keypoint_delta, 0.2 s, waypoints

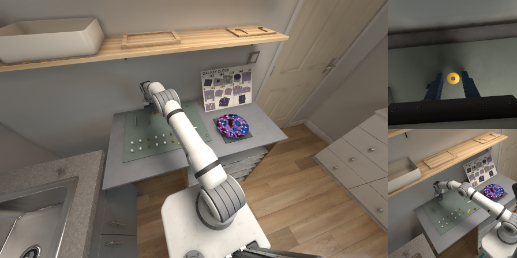R -308 679 755, -4 99 11, 96 1 28, 36. Base. Head -21 50. Camera 705, 0 76 65, 100 0 0

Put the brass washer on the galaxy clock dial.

R501507499 B500500500
